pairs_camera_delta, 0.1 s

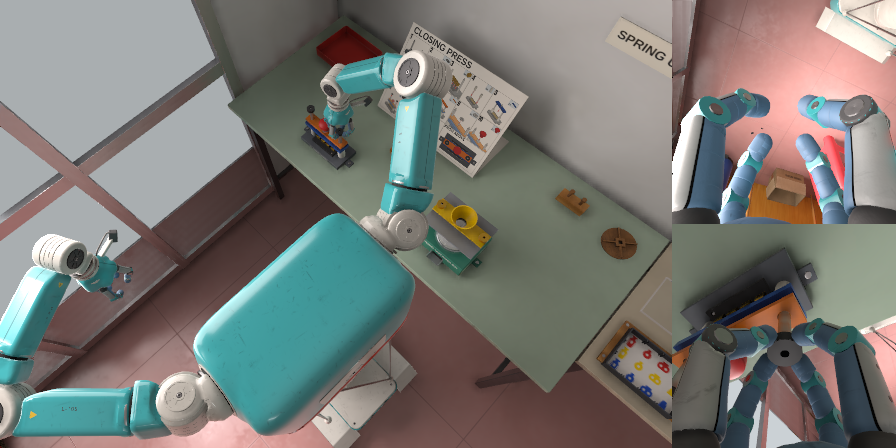R 10 -284 1326, 3 40 92, -49 80 -34, 20, tips 0 -16 123, 17 0 123, 0 17 123, -16 0 123. L -526 143 1045, 6 39 92, 91 -40 11, 32, tips 0 23 123, 23 0 123, 0 -22 123, -23 0 123. Base. Camera 1258, -6 -39 -92

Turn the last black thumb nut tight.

R: position x=+0 y=+0 z=+0 rotation rx=+1.3 ry=+10.7 rz=+25.6 grip=-15 thumb thumb_x=+0 thumb_y=+6 thumb_z=-3 index index_x=-10 index_y=+0 index_z=-4 middle middle_x=+0 middle_y=-10 middle_z=-4 ring ring_x=+11 ring_y=+0 ring_z=-5 | L: position x=+0 y=+0 z=+0 grip=-1 thumb thumb_x=+0 thumb_y=+0 thumb_z=+1 index index_x=+0 index_y=+0 index_z=+0 middle middle_x=+0 middle_y=+0 middle_z=+0 ring ring_x=+0 ring_y=+0 ring_z=+0
